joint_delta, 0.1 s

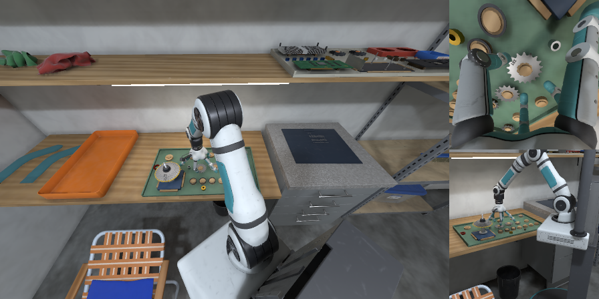R joints 10 30 107 0 43 40, 566 -87 61, 0 0 -100, 64 -77 0, 82, tips 0 -49 147, 109 -36 132, 29 40 147, -29 40 147, -113 -37 129. Torso joints 632. Base. Camera 8 138 781, 57 -42 -71, -59 -81 0

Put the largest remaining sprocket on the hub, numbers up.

R499501501499496508501t500500500i503499497m500500500r500500500l500500500 B500500500
